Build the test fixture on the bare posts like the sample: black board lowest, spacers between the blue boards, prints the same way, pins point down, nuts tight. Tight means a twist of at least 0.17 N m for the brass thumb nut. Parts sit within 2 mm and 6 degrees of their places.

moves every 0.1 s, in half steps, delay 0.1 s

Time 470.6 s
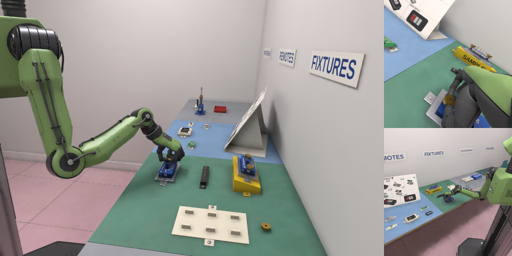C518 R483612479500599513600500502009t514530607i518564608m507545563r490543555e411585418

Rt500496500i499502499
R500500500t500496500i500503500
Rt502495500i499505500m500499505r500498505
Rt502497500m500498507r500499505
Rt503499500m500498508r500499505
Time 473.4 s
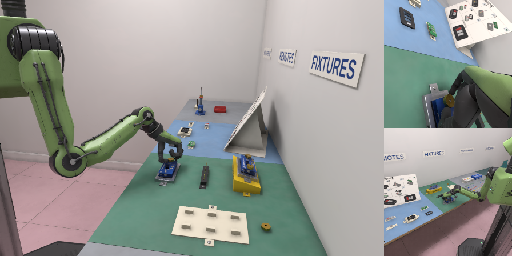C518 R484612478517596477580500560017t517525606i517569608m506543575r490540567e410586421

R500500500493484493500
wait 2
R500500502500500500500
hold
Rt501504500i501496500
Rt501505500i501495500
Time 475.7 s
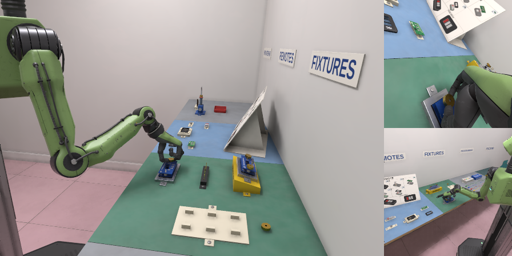C518 R483612479503600491594500534008t515530607i518562607m506544564r490542557e412586422

R500498500517528505500
R500500498517528505500
R499500496519530503500
R499500496521530502500
R499500496520528500500
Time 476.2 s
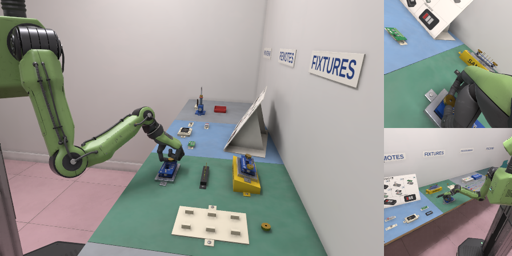C518 R483612480499600507599500510008t514530606i518562607m506545563r490542556e411586420

R499498496513518502500t507517491i503483491r500501500
R501500496504508501500
hold
R502498500
R500500502t507516492i497483490
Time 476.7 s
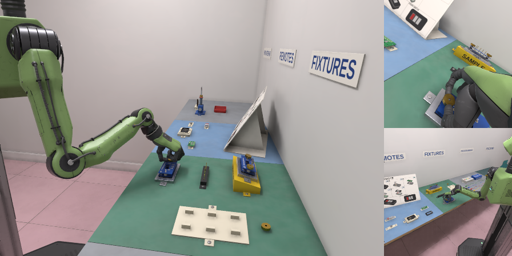C518 R483612479499599513600500502007t515531606i525562608m506545563r490543556e411585418

hold
hold
Rt508516491i504483492
hold
R500500500500500500500
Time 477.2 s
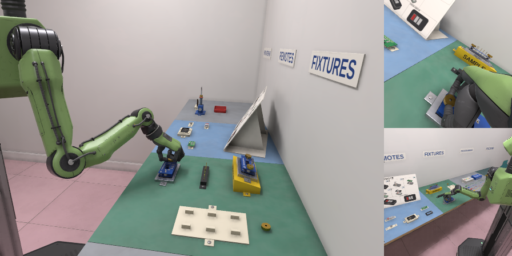C518 R483612480499599513600500503008t515531606i518563608m506545563r490543556e411586419

hold
hold
hold
Rt505513495i502487494
Rt497504499i501496499
Rt495498500i500501500
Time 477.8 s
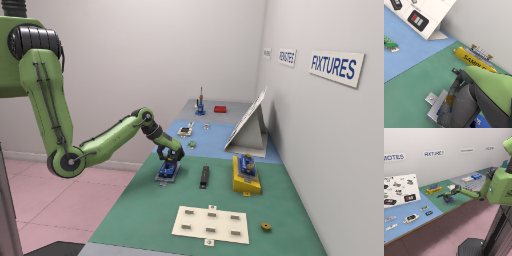C518 R483612480499599513600500503007t521531605i518562608m506545563r490543556e411586419

Rt496497500i500503500
Rt496496501i500503500
Rt497496500i500504500
Rt498494501i499506500m500499505r500498504
Rt500497499i499504499m500500506r500499505
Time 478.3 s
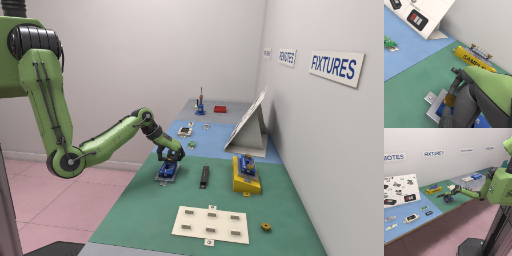C518 R483612479499599513600500503015t516526607i518567608m506545563r490543556e411586418

Rt501499500m500501507r500499505
Ri499500500m500500506r500499505
Rm500499505r500499505
Rr500499504
hold
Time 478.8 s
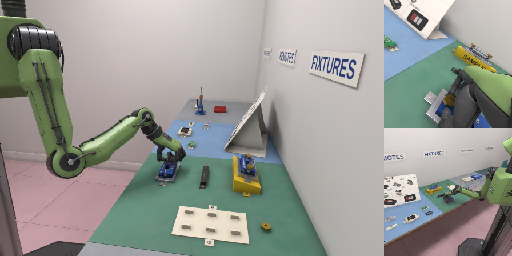C518 R483612479499599513600500503018t517524607i517571608m506544573r490541565e411586418

Rm500500501
hold
Ri500499500
R502498498t501503499i501497499m500500499r500500499
R504498497498500500500t501500500i500499500m499500500r500500501
R502498498492490499500t500501500r500500501
R502500500484480499500m500500501r500500501
R500498502479474498500
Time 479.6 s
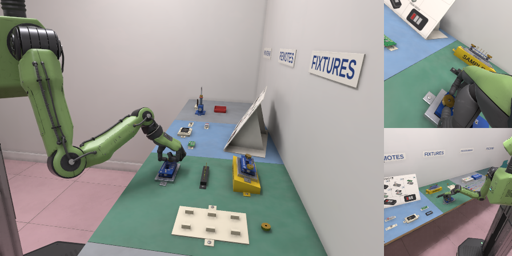C518 R483612479499600509600500507016t517525606i517569608m506543574r490540567e412586419

R500498502479472498500
R500500502481472497500
R500500500483472495500
R500500502483472495500
R498500502483472495500
